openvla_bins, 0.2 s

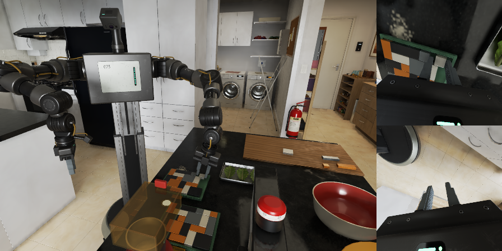R -484 182 870, 0 93 36, 39 33 -86, 30. L 64 222 961, -20 89 41, 93 30 -20, 30. Base. Camera 1496, 0 -93 -36

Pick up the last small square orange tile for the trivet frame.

128 128 128 128 128 128 69 122 128 129 128 128 128 69 128 128 128
